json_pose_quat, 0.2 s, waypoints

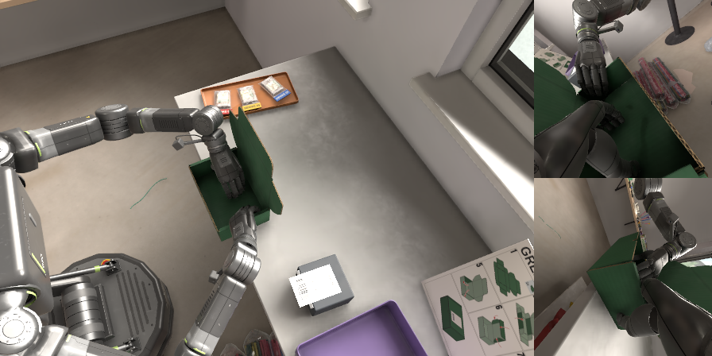R 627 -106 788, 56 19 -81, -12 98 15, 7, tips 15 47 122, 21 67 125, 4 69 123, -12 69 121, -28 71 109. L 602 60 777, 2 0 -100, -6 100 0, 67, tips 14 -4 124, 20 -86 125, 4 -87 125, -12 -87 121, -27 -89 109. Base. Camera 480 -508 1817, 21 45 -87, 92 -40 1
{"right": {"position": [0.627, -0.106, 0.788], "rotation": [0.298, -0.035, 0.950, 0.090], "gripper": 0.007, "thumb": [0.015, 0.047, 0.122], "index": [0.021, 0.067, 0.125], "middle": [0.004, 0.069, 0.123], "ring": [-0.012, 0.069, 0.121], "little": [-0.028, 0.071, 0.109]}, "left": {"position": [0.602, 0.060, 0.777], "rotation": [0.008, -0.032, 0.999, -0.002], "gripper": 0.067, "thumb": [0.014, -0.004, 0.124], "index": [0.020, -0.086, 0.125], "middle": [0.004, -0.087, 0.125], "ring": [-0.012, -0.087, 0.121], "little": [-0.027, -0.089, 0.109]}, "base": [0.000, 0.000, 0.000]}

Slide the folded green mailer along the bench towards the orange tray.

{"right": {"position": [0.630, -0.111, 0.768], "rotation": [0.297, -0.036, 0.950, 0.089], "gripper": 0.000, "thumb": [0.016, 0.050, 0.122], "index": [0.021, 0.063, 0.124], "middle": [0.004, 0.070, 0.124], "ring": [-0.012, 0.067, 0.121], "little": [-0.028, 0.070, 0.109]}, "left": {"position": [0.599, 0.062, 0.756], "rotation": [-0.001, -0.029, 1.000, -0.001], "gripper": 0.064, "thumb": [0.015, -0.008, 0.124], "index": [0.021, -0.087, 0.125], "middle": [0.004, -0.086, 0.126]}}
